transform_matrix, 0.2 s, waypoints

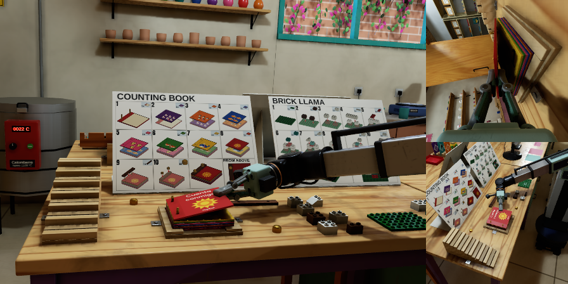R 631 -459 919, 92 35 -20, -21 0 -98, 3. Camera 870 413 1202, -23 -96 -17, -97 23 5
matrix: 0.343 -0.207 0.916 0.631 -0.937 -0.004 0.349 -0.459 -0.069 -0.978 -0.196 0.919; gripper: 0.003

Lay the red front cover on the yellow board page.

matrix: 0.343 -0.196 0.918 0.632 -0.937 -0.005 0.349 -0.459 -0.064 -0.981 -0.186 0.919; gripper: 0.010
